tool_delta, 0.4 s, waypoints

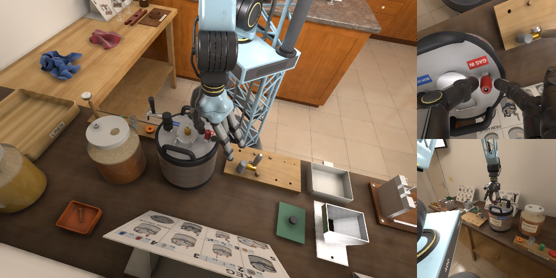R 34 521 428, 1 100 0, 80 0 -60, 25, tips 0 -25 175, 30 107 171, 0 23 177, -30 103 172. Base. Camera 763, 5 79 61, 100 -7 0

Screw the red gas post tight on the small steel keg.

R500499500501500408503t500499500i500515488m500502501r500521486 B500500500
